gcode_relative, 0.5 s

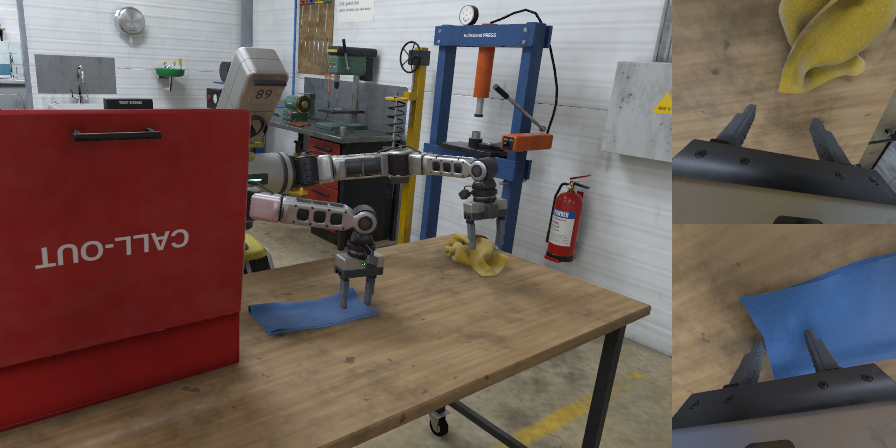R 497 104 13, 0 -4 -100, -12 -99 4, 57. L 511 546 106, 16 6 -98, 32 94 11, 76. Base. Camera 1470 -650 573, -78 55 -28, 56 83 5

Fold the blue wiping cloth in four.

T1 G91 G1 X-1.4 Y-9.6 Z-0.3 A-0.8 B-0.3 C0.1 S30.6
T2 G91 G1 X0.1 Y0.8 Z0.5
